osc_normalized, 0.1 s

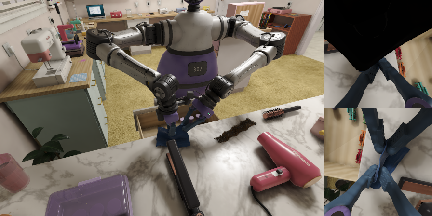R 530 -258 220, 0 10 -100, 100 5 0, 2. L 525 -198 227, 12 -69 -71, -99 -16 -1, 1. Camera 971 -383 694, -78 16 -61, 23 97 -3

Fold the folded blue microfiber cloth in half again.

[-0.013, 0.030, -0.006, -0.001, 0.003, -0.038, 1.00, -0.003, 0.032, -0.005, -0.004, 0.004, -0.024, 0.95]
